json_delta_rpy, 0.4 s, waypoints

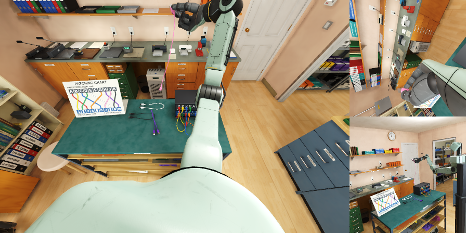R 740 407 1548, -23 96 17, 59 28 -76, 0, tips 21 43 149, 22 69 150, 8 54 78, -13 51 69. Base. Head 30 52. Camera 95 38 1676, 53 31 -79, 50 -87 0

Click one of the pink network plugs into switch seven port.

{"arm": {"position": {"x": 74.7, "y": -56.7, "z": -23.4}, "rotation": {"roll": 7.3, "pitch": 9.0, "yaw": -3.8}, "thumb": {"thumb_x": 2.1, "thumb_y": 13.0, "thumb_z": -4.1}, "index": {"index_x": 2.3, "index_y": -14.3, "index_z": -5.1}, "middle": {"middle_x": 0.0, "middle_y": 0.0, "middle_z": -2.0}, "ring": {"ring_x": 0.0, "ring_y": 0.7, "ring_z": -0.8}}, "base": {"forward": -0.1, "left": 0.0, "turn_left": 0.0}, "head": {"pan": -0.1, "tilt": 0.0}}
